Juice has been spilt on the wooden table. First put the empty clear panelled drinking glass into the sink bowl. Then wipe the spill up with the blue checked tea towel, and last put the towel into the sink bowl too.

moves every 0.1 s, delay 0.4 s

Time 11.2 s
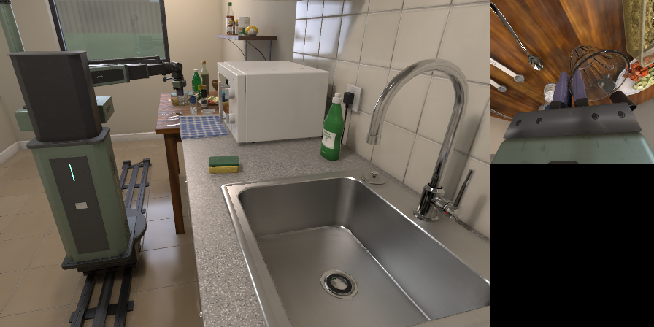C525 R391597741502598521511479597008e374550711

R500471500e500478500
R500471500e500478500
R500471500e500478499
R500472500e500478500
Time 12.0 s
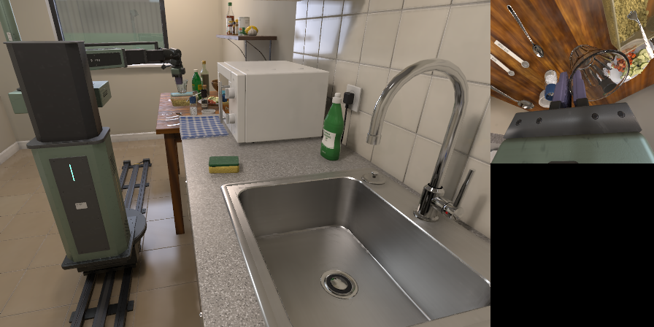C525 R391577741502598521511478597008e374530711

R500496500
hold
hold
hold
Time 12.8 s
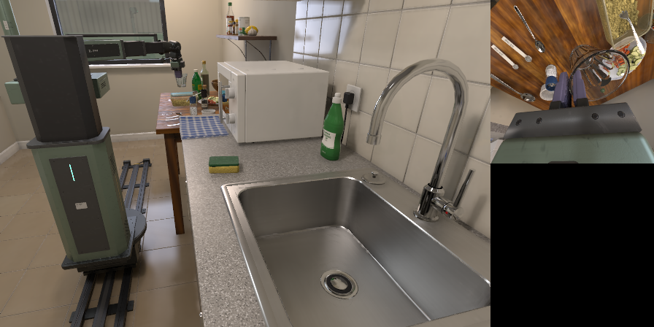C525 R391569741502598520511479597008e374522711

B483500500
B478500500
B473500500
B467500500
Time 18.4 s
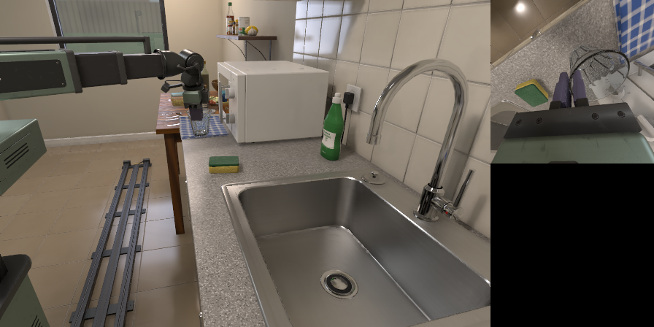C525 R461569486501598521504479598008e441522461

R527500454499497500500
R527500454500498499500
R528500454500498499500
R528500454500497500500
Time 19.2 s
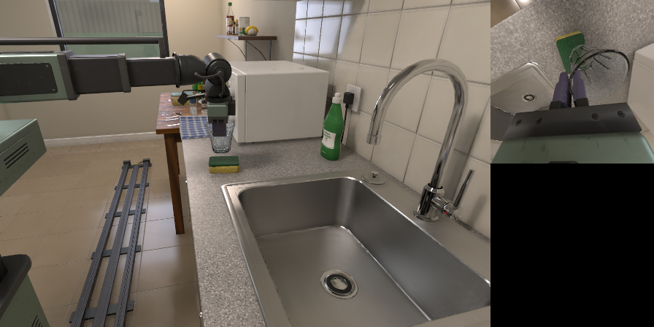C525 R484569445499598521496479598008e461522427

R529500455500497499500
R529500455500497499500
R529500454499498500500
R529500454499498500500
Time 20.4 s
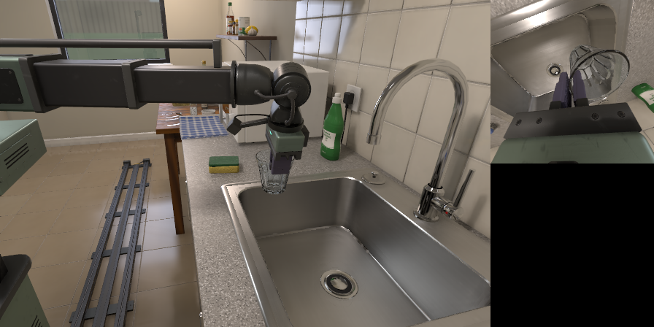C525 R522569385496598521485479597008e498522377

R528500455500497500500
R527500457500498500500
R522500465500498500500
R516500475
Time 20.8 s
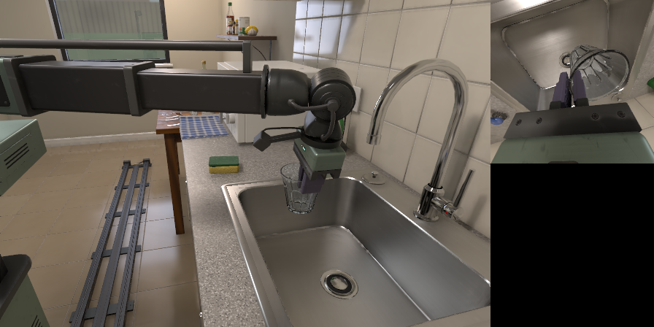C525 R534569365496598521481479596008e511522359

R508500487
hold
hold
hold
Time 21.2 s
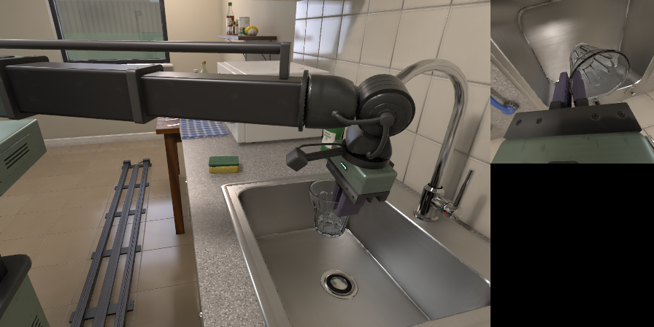C525 R544569349495598520478479595008e522522345

hold
hold
hold
hold
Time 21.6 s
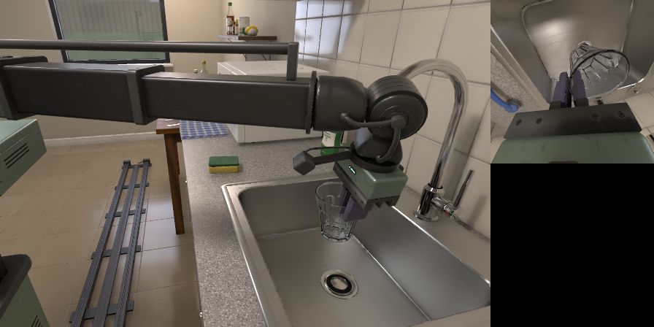C525 R545569348495598520478479595008e522522344

hold
R500501501
R500504501e500505501
R500510500e500510501
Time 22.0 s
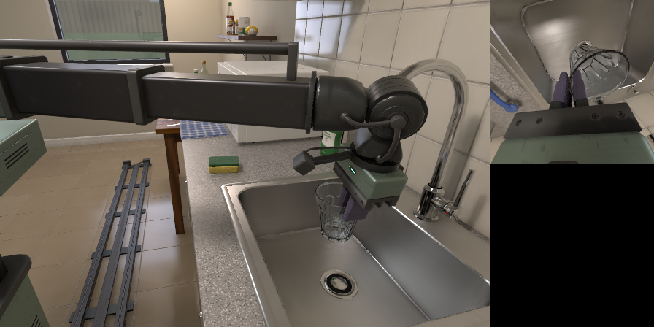C525 R545569348495598520478479595008e522522344

R500515500e500516500
R500520500e500519500
R500524500e500521501
R500528500e500522502
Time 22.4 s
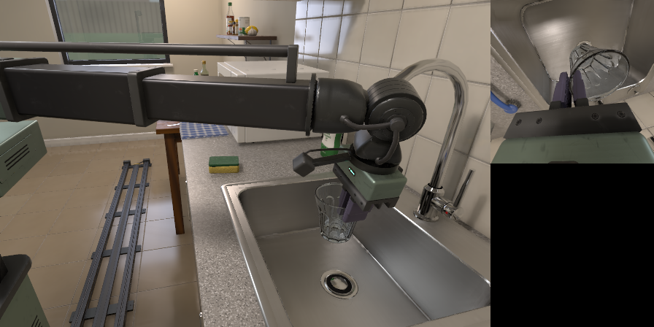C525 R545571348495598520478479595008e522524344

R500529500e499522502
R500527500e500522501
R500528500e500522501
R500528500e500522500
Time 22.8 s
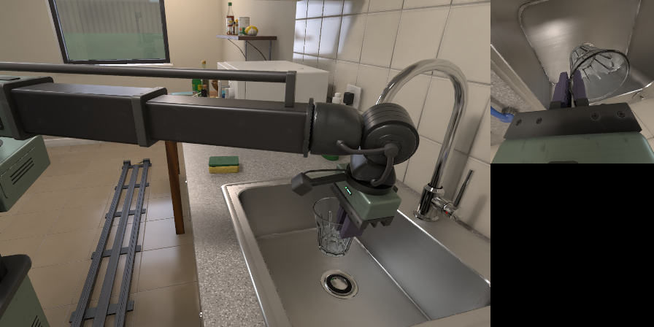C525 R545581348495598520478480595008e522533345

R499527500e500522500
R499527500e500522500
R500527500e500522500
R500528500e500522501
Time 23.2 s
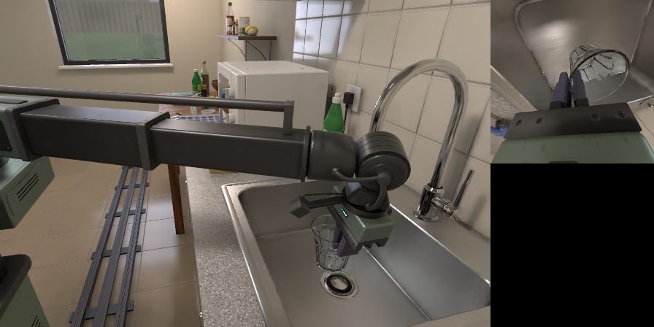C525 R545591348495598519478480595008e522543345

R500528500e500522500
R500528500e500522500
R500527499e500522500
R500527500e500522500
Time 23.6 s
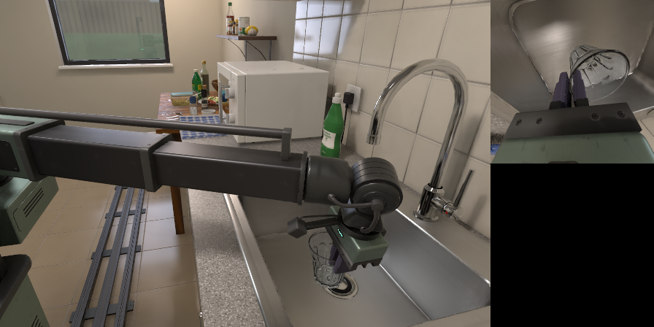C525 R545601348495598519478480595008e522553345

R500527500e500522501
R500528500e500522501
R500527500e500522500
R500525500e500522500
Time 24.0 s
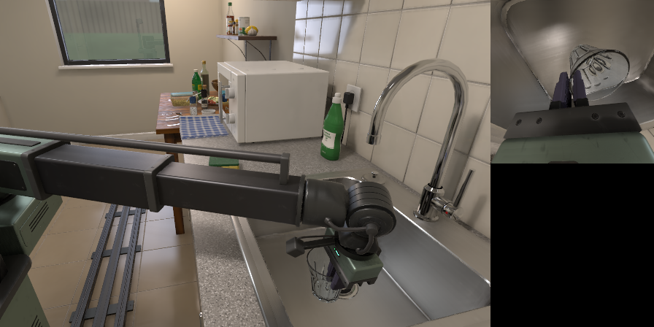C525 R545611348495598520478480595008e522563345

R500522500e500522499
R500516500e500516499
R500507500e500508500
Re500502500
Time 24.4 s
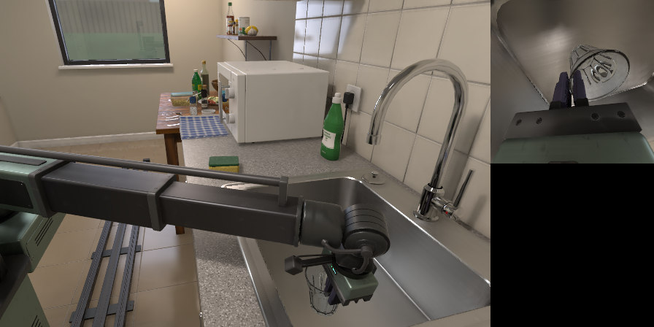C525 R545621348495598520478480595008e522573345

hold
hold
hold
hold
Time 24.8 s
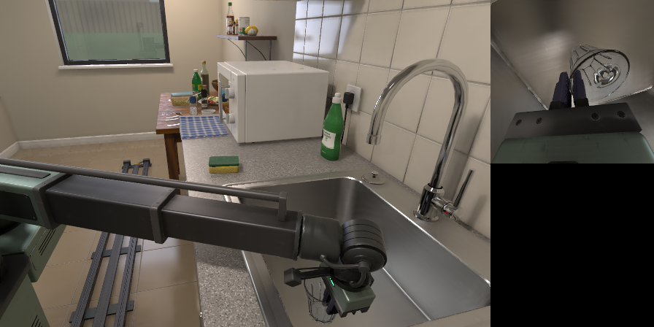C525 R545625348495598520478479595008e523578344

R500501500
R500502500
R500502500
R500502500
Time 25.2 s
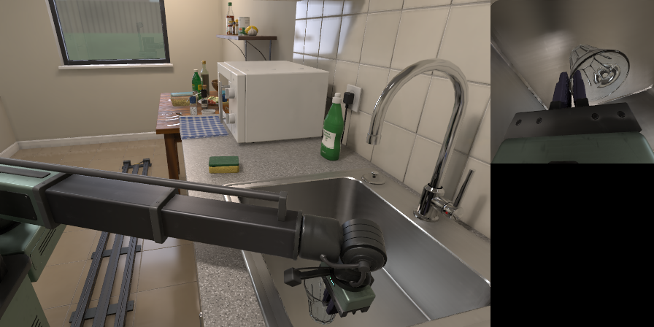C525 R545625348495598520478479595008e523577344

R500503500
R500504500
R500499500e500499500
hold
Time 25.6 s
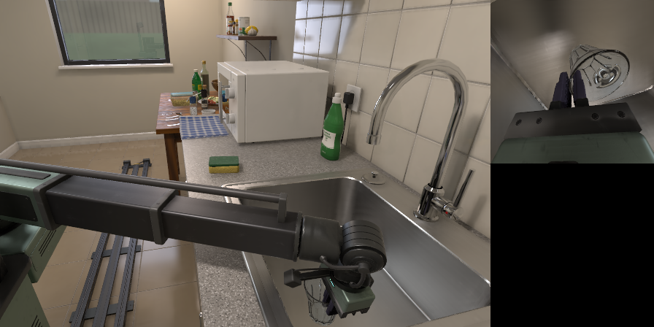C525 R545626348495598520478479595008e523578344

hold
hold
hold
R500500500500500500526
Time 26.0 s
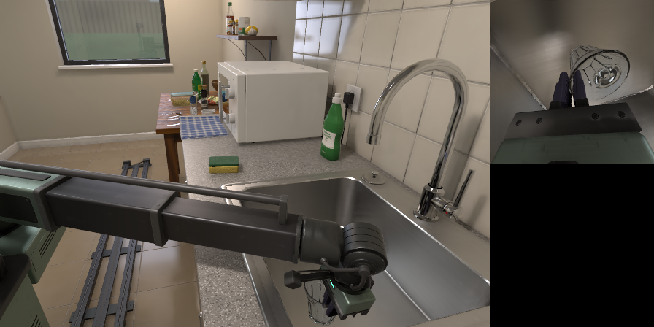C525 R545626348495598520478479595008e523578344

hold
hold
hold
hold
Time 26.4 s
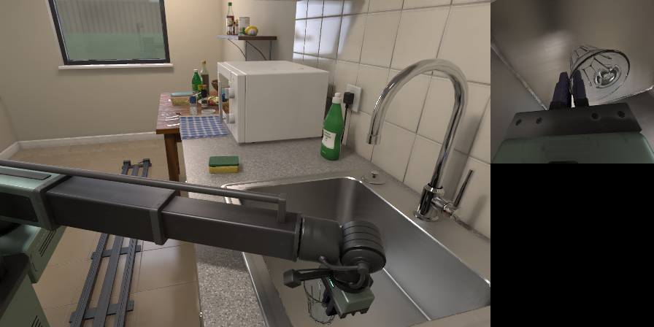C525 R545626348495598520478479595008e522578345

hold
hold
hold
R500499500
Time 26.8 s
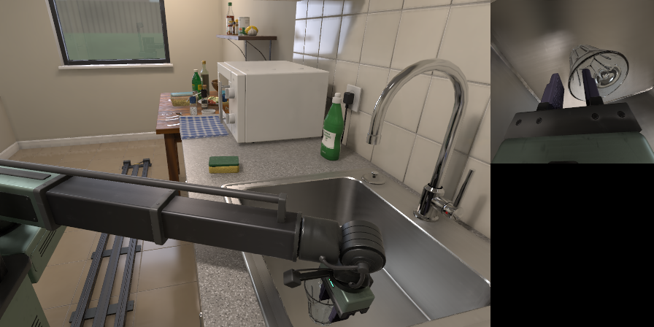C525 R545626348495598520478479595034e522578345

R500495500e500495499
R500488500e500488499
R500481500e500482499
R500476500e501479499
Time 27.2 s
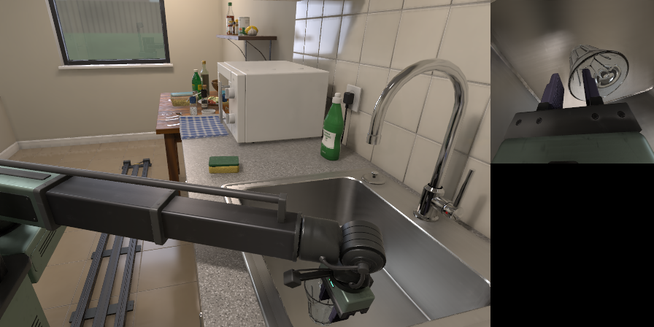C525 R545626348495598520478479595034e522578345

R500472500e501478498
R500471500e501478498
R500472500e501478499
R500472500e501478499
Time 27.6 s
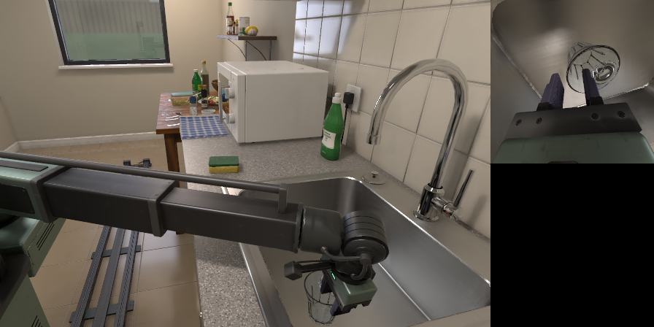C525 R545619348495598520478479595034e522571344

R500472500e500478499
R500472500e501478499
R500471500e501478499
R500471500e501478499
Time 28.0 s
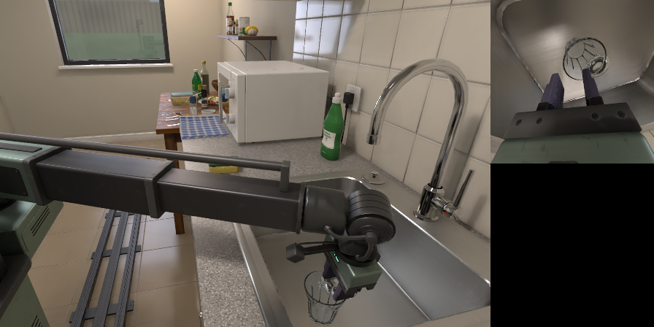C525 R545609348495598521478478595034e523561344

R500472500e500478500
R500472500e501478499
R500472500e501478499
R500475500e500478500
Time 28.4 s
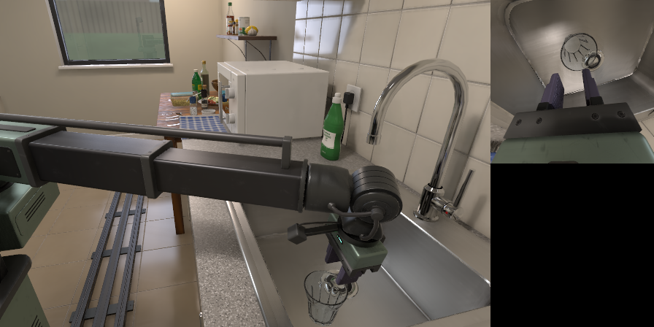C525 R545599348495598521478478595034e523551344

R500480500e500480501
R500488500e500488501
hold
hold
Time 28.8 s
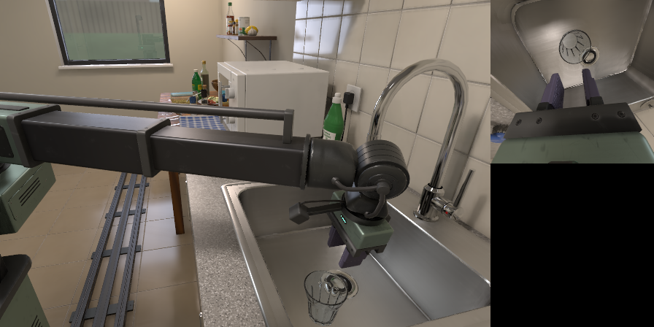C525 R545589348495598521478479595034e522541344

R493501512500500500540
R485500525499500500540
R477500537499500500540
R473500543499500500540
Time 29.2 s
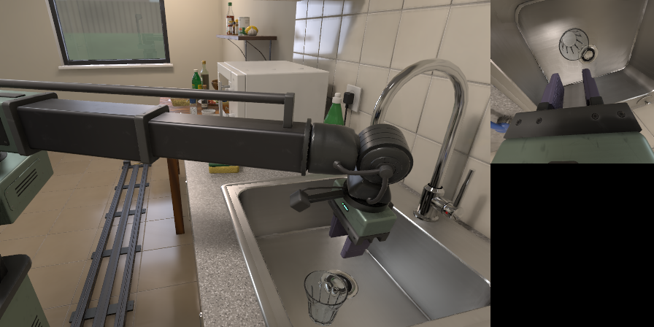C525 R545586348495598520478479595034e522538344

R471500545499500500540
R471500546499500500527
R471500546499500500500
R471500546499500500500
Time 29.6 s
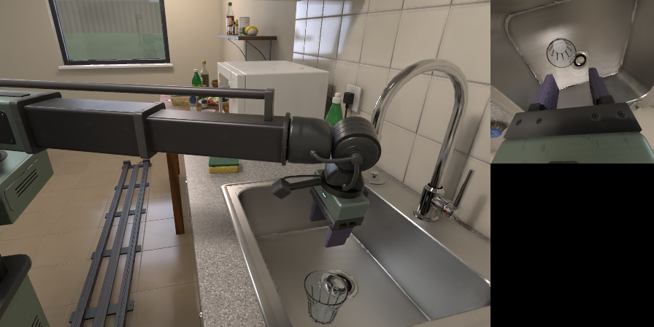C525 R535586363496598519478481596067e513538358

R472500546499500499500
R472500546499500499500
R471500546499500500500
R471500545
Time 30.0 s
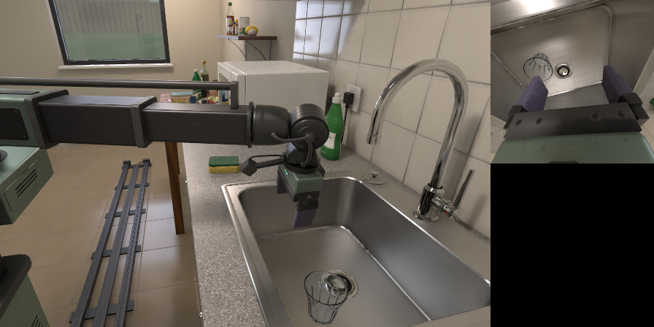C525 R523586383496598517478483596094e499538377

R471500545499499500500
R472500546
R472500546499500500500
R471500545
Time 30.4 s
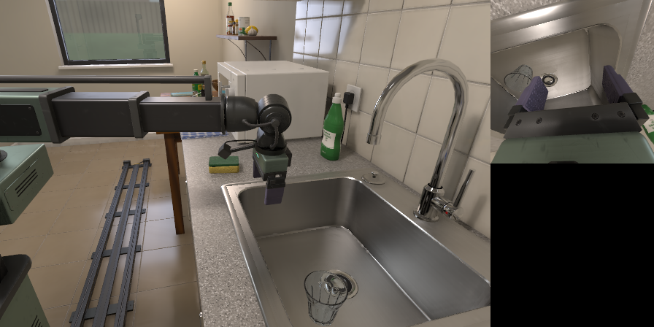C525 R510586403497599515478485596094e486538395

R471500546499500500500
R472500546499500500500
R472500546499500500500
R472500546499500500500
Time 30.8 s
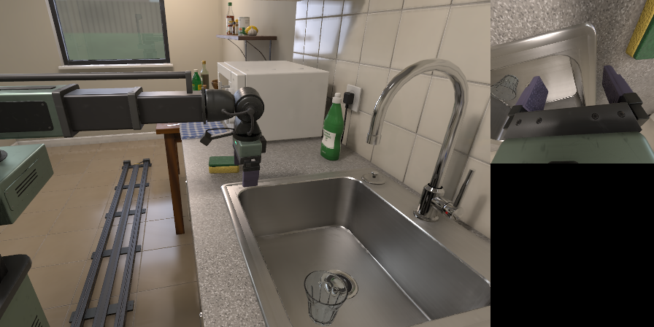C525 R497586423497599513478487597094e474538413

R473500546499500500500
R474500547
R475500548499500500500
R476500549
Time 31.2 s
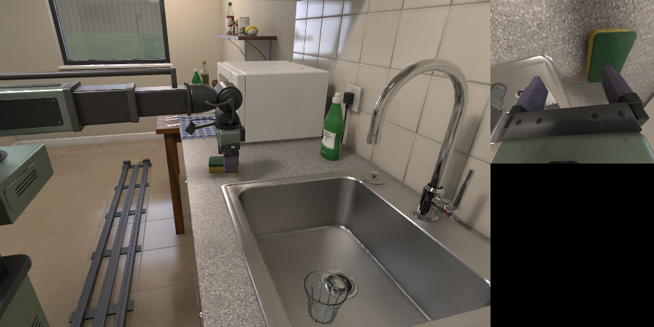C525 R484586444498599510478489597094e462538430

R477500549
R479500549499500500500
R481500551
R482500552499500500500
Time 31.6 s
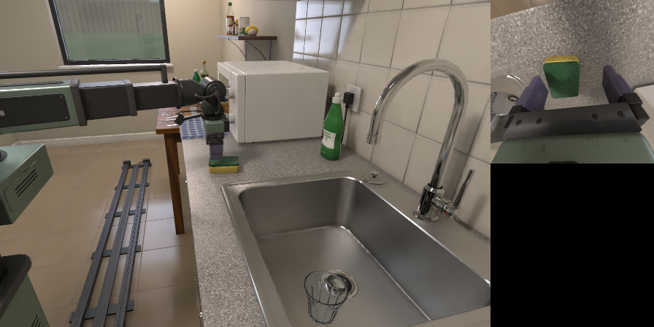C525 R473587465498600508478491597094e452538449

R483500552
R485500552500499500500
R487500553499499500500
R489500553499500500500
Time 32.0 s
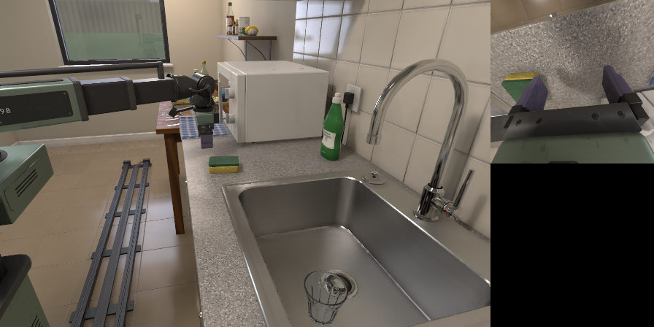C525 R464587487498600506478494597094e445538468

R491500554
R492500554499500500500
R493500554
R494500554499500499500
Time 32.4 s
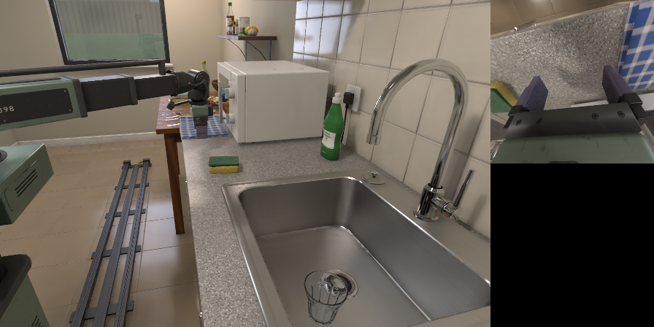C525 R457587510499600504477496597094e441538490

R494500554
R494500554499500500500
R495500553
R495500552
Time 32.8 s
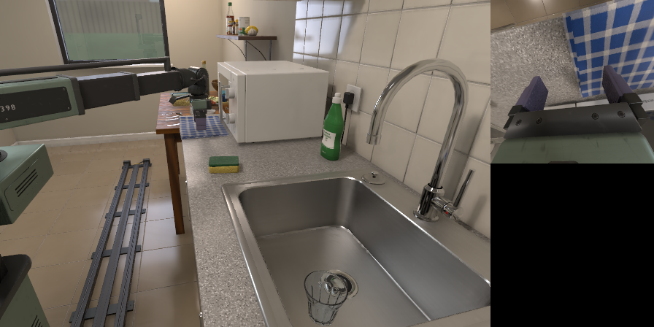C525 R454587534500600502477498597094e439538513

R495500542500500500500
R497500530499500500500
R498500515
R499500505
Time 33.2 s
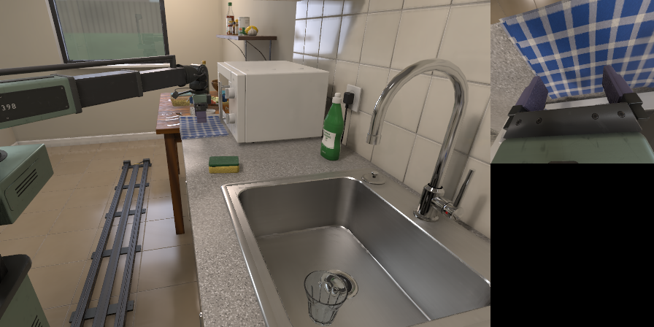C525 R451587557500600501477499597094e438538536

hold
hold
hold
hold
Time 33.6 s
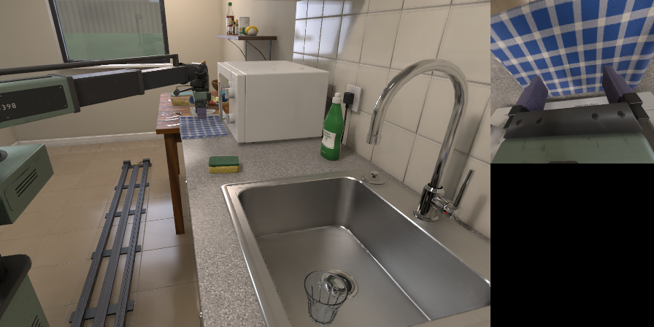C525 R450587566500600500477500597094e437538544

R501500499
hold
R501500499
hold
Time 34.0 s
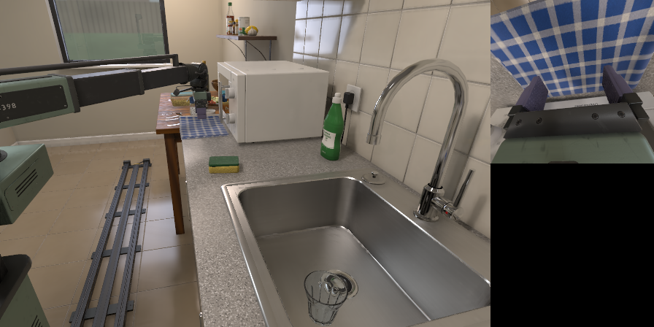C525 R450587565500600500477500597094e438538544

hold
hold
R500502500
R500509500e499509500
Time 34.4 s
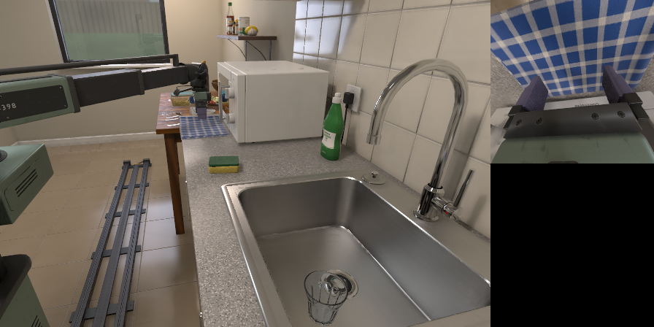C525 R451587565500600500477500597094e438538544

R500518500e499517500
R500524500e499522500
R500524500e499523500
R500521500e499521500
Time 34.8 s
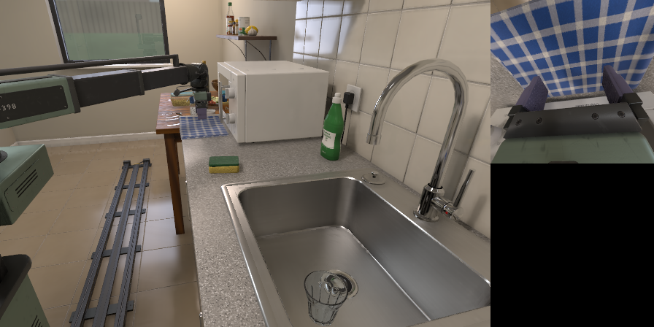C525 R451588565500600500477500597094e438540544

R500514500e499514500
hold
hold
hold
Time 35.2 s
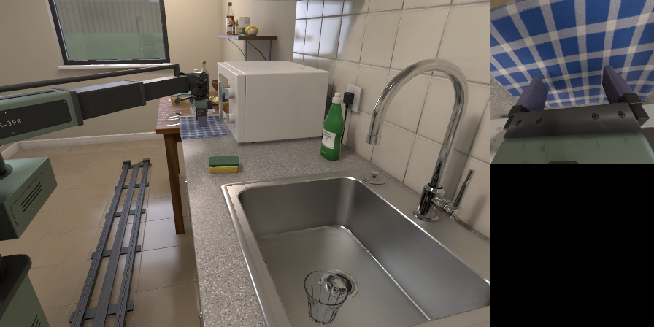C525 R451598565500600500477500597094e438549544

hold
hold
R500501500
hold
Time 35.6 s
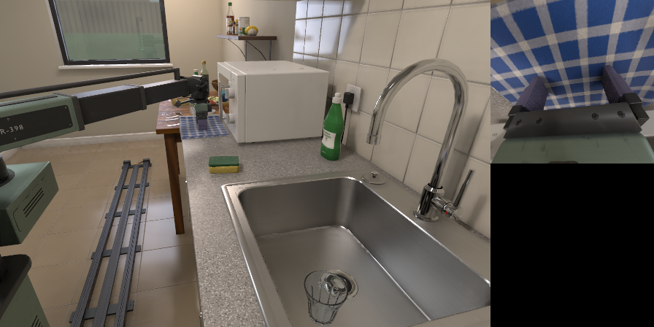C525 R450599565500600500477500597094e438551544

R500501500
hold
hold
hold
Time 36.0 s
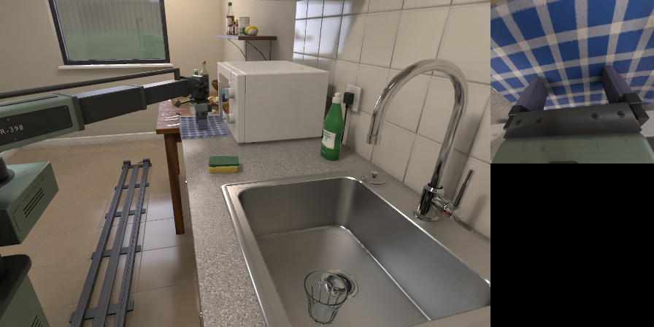C525 R450600565500600500477500597094e438551544

hold
R500501500
hold
hold
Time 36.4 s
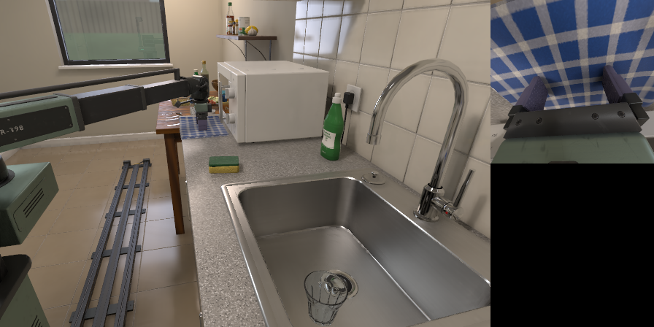C525 R450600565500600500477500597094e438551544

R500501500500500500482
R500501497
R501501495500500500490
R502500493500500500490
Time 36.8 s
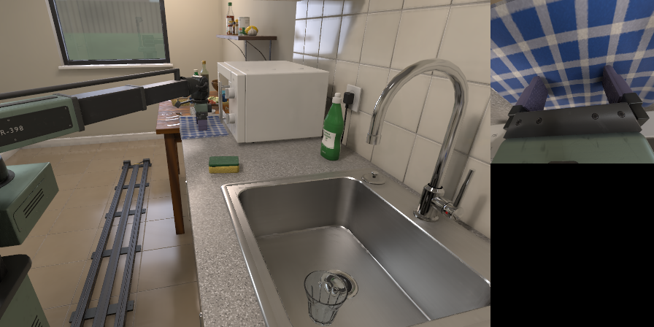C525 R450600565500600500477500597094e438551544

R502500493500500500490
R502501493500500500490
R502501493500500500490
R502500493500500500490
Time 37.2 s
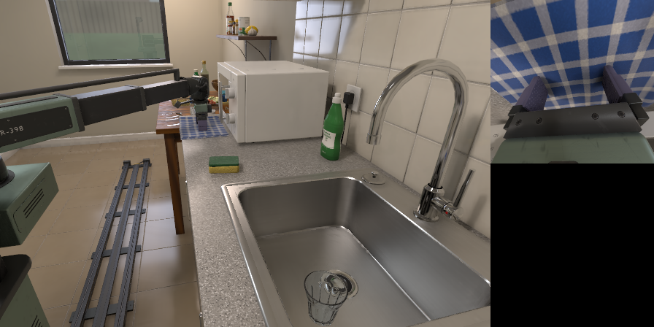C525 R451600563500600500477500597084e438551542

R502500493
R502501493
R501501493500500500490
R502500493500500500490
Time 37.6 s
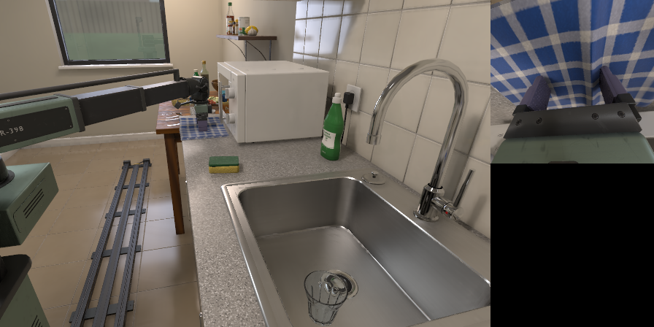C525 R451600560500600500477500597084e438551539

R502500494500500500490
R502501493500500500490
R502501493500500500490
R502500496500500500490
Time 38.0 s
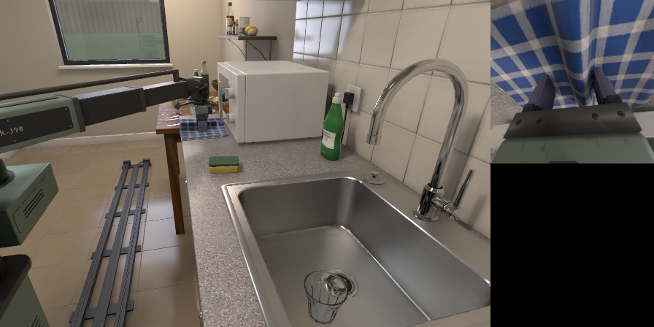C525 R452600557500600500477500597064e439551536

R501500499500500500490
R500501500500500500490
R500501500500500500490
R500500501500500500490
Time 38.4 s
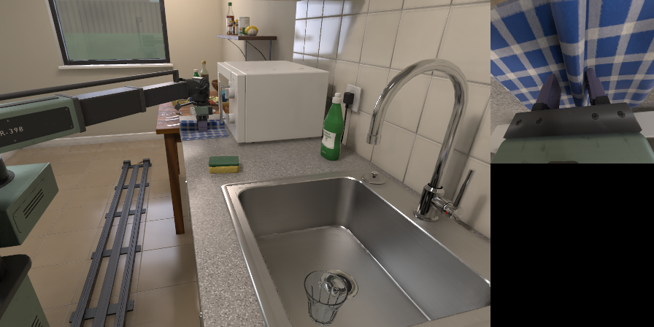C525 R453600555500600500477500597044e439551534

R500501501500500500490
R500501501500500500490
R501501500500500500491
R501501500500500500491
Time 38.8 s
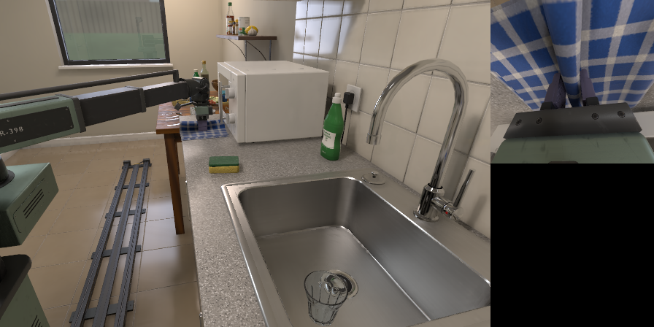C525 R453600555500600500477500597025e439551534

R501501500500500500493
R500501500500500500493
R500501500500500500493
hold
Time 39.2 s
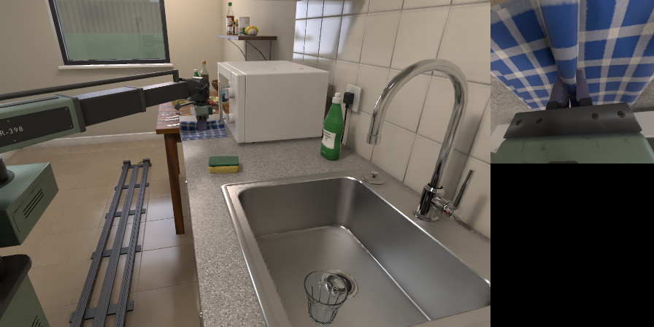C525 R453600555500600500477500597014e439551534

hold
R501499501
R501495501e500494500
R501490500500500500494e500489500
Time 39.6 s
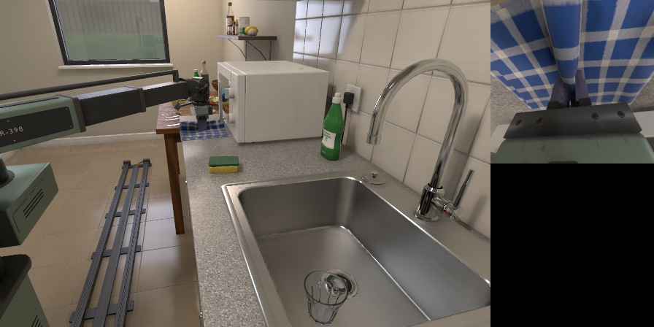C525 R453600555500600500478500597013e439551534

R500483499500500500495e500483499
R500477500e500479500
R500473500e500477501
R500470500e500478501
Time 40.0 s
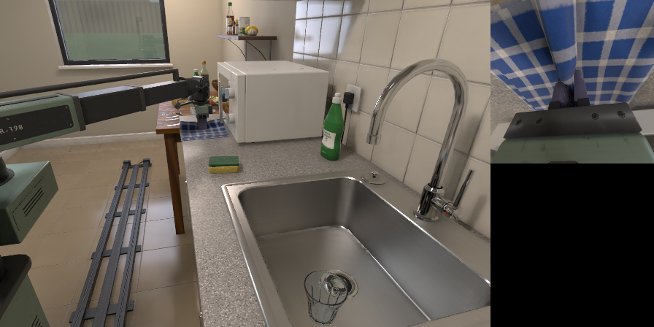C525 R453598555500600500478500597008e439549534

R500472500e500478501
R500471500e500478501
R500472500e500478501
R500471500e500478501
